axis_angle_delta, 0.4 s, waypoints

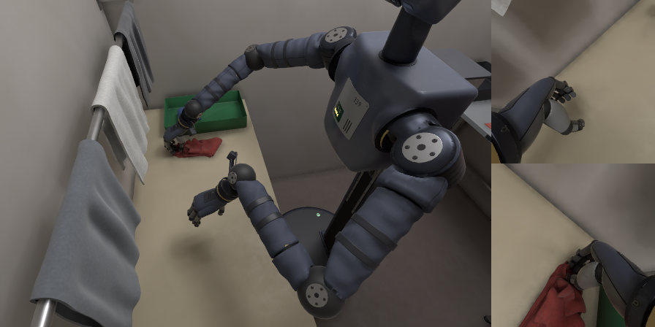R 651 -305 818, 0 1 -100, 100 6 0, 9, tips 15 34 125, 21 59 125, 4 57 125, -13 56 122, -28 57 110. L 518 81 914, 0 0 -100, -100 3 0, 52, tips 15 -13 124, 21 -80 125, 4 -80 125, -13 -81 122, -27 -83 109. Base. Camera 463 497 1636, -9 -64 -76, -99 14 0

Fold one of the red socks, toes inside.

right position: -0.3 0.0 -0.2; gripper: 0.0; thumb: 0.0 1.0 0.0; index: 0.0 -0.9 0.0; middle: 0.0 -0.9 0.0; ring: 0.0 -1.0 0.0; little: 0.1 -0.9 -0.1
left position: 0.0 0.0 0.0; thumb: 0.0 0.0 0.0; index: 0.0 0.0 0.0; middle: 0.0 -0.1 0.0; ring: 0.0 0.0 0.0; little: 0.0 0.0 0.0
